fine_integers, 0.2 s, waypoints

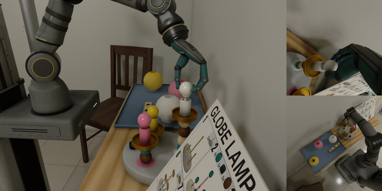R 526 -153 229, -19 -26 -95, 94 -34 -10, 27, tips 12 19 104, 18 59 105, 3 59 105. Base. Camera 479 -659 410, -12 92 -38, 99 12 -3
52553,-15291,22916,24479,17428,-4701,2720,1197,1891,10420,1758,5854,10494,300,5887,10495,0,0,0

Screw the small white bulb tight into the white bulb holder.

52595,-15397,22812,26666,14575,-4904,1275,1274,3192,10123,1713,5028,10306,334,5507,10381,4,-7,0
